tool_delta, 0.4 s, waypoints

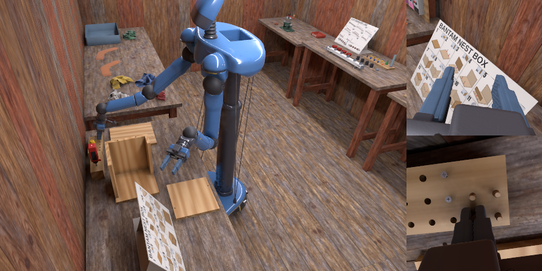R -689 1241 1642, -25 97 -7, -30 0 95, 6. L -144 941 1009, -42 27 -86, -90 0 44, 50. Base. Camera 1300, 1 60 80, 100 -2 0

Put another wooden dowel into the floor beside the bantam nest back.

R509490464500499500494 B500500500
